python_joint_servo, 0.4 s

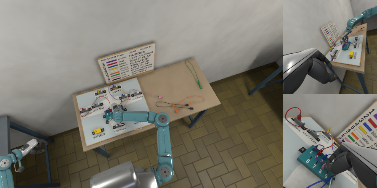R joints 98 26 -86 95 51 -79 72, 608 -80 73, 2 1 -100, 100 -1 2, 0, tips 15 37 124, 17 53 125, 6 43 71. L joints 128 82 -94 90 129 -77 -25, 471 391 242, -4 -31 -95, -75 63 -17, 15, tips 15 -26 125, 15 -67 125, 6 -43 74. Torso joints 230. Base. Camera 98 -129 1356, 41 -13 -90, -34 -94 -2
right.servo_j([1.710, 0.448, -1.501, 1.657, 0.894, -1.387, 1.263])
right.gripper.move(0.000)
right.move_thumb(0.015, 0.037, 0.124)
right.move_index(0.017, 0.053, 0.125)
right.move_middle(0.006, 0.043, 0.071)
left.servo_j([2.237, 1.434, -1.642, 1.565, 2.246, -1.352, -0.431])
left.gripper.move(0.015)
left.move_thumb(0.015, -0.026, 0.125)
left.move_index(0.015, -0.067, 0.125)
left.move_middle(0.006, -0.043, 0.074)
torso.move(0.230)
base.move(0.000, 0.000, 0.000)

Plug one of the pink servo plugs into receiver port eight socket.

right.servo_j([1.695, 0.448, -1.508, 1.650, 0.900, -1.382, 1.258])
right.move_thumb(0.016, 0.037, 0.124)
right.move_index(0.016, 0.052, 0.125)
right.move_middle(0.006, 0.044, 0.072)
left.servo_j([2.238, 1.432, -1.641, 1.564, 2.246, -1.354, -0.430])
left.move_thumb(0.015, -0.027, 0.124)
left.move_index(0.015, -0.068, 0.125)
